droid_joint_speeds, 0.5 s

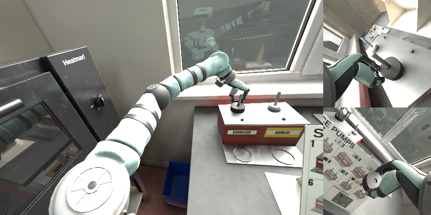R joints 116 71 -82 75 133 -77 18, 636 -238 294, -1 1 -100, 83 56 0, 47, tips 12 9 105, 20 69 105, 5 69 105. L joints 89 60 -60 55 132 -82 -15, 683 287 152, -2 0 -100, -65 76 1, 2, tips 11 -24 104, 19 -45 106, 4 -31 101. Torso joints 180. Base. Head 54 26. Camera 165 76 496, 43 72 -54, 79 -59 -17

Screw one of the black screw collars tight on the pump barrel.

[0.00, -0.01, 0.00, -0.01, 0.00, 0.00, 0.00, 0.60, 0.000, 0.000, 0.000, 0.000, 0.000, 0.000, 0.000, 0.000, 0.000, 0.11, -0.31, 0.13, -0.66, 0.31, -0.59, -0.56, 1.00, 0.004, -0.010, -0.003, 0.003, -0.007, 0.003, 0.001, -0.007, -0.001, 0.000, 0.000, 0.000, 0.000, 0.00, 0.00]
